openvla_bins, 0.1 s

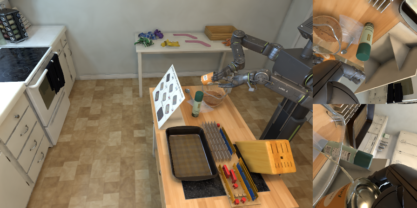R 422 -197 1420, -83 15 53, -36 59 -72, 68, tips 14 2 105, 18 84 106, 4 81 106, -10 79 102, -23 79 90. L 366 -123 1085, -98 -13 13, -9 -27 -96, 81, tips 13 11 103, 20 -89 104, 5 -90 105, -9 -34 55, -18 -33 51. Base. Camera 1894, 3 -77 -64

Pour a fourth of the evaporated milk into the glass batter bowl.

127 128 129 128 127 129 170 128 128 128 128 128 128 128 128 128 128 128 128 128 128 128 128 128 128 128 128 128 255 128 128 128 128 128 128 128 128 128 128 128 128 128 128 128 128 128 128
